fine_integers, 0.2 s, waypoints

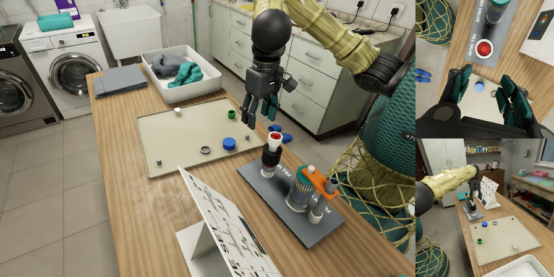R 679 -292 220, 0 1 -100, 99 -13 0, 60. Camera 1102 39 612, -43 -60 -67, -79 61 -3
67937,-29219,22037,-23566,-20709,-126,6049

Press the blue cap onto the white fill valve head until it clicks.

67759,-33926,20163,-23513,-20844,-57,6049
